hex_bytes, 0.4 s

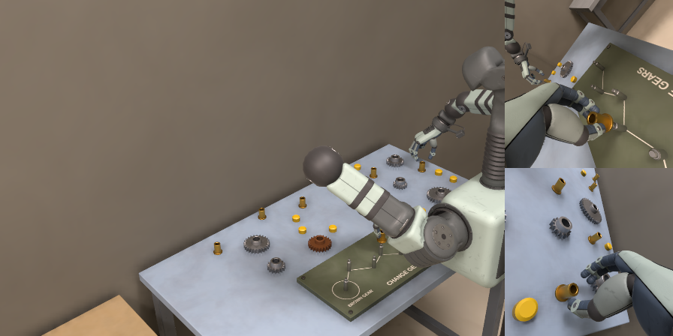R 528 1155 1912, 0 100 0, -100 0 -2, 34, tips 13 16 104, 20 62 105, 5 63 105, -8 34 56. L 299 1116 1443, 0 100 0, -75 0 -66, 13, tips 13 -27 104, 20 -53 105, 6 -53 105, -8 -36 47. Base. Camera 1209, -3 52 85, 100 6 0

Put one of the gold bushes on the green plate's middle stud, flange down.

80080080080080080093D800800800800800800800800800800800800824807810800800800FFF800800800800800800800800800800800800800800800
